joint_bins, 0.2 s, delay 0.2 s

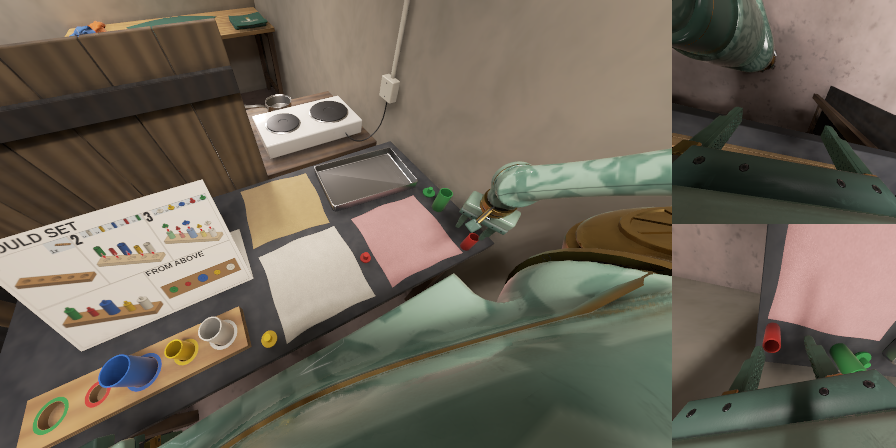R joints 62 102 -100 117 77 -58 111, 245 -533 98, 7 -14 -99, 92 40 1, 55. L joints -31 6 19 141 146 136 121, 171 327 65, 0 0 -100, 1 100 0, 110. Torso joints 381. Base. Head -28 55. Camera 115 -34 626, 50 -26 -82, -46 -89 0

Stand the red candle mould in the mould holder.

127 128 127 125 127 131 127 128 128 128 128 128 128 128 128 255 128 128 128 128 128 128
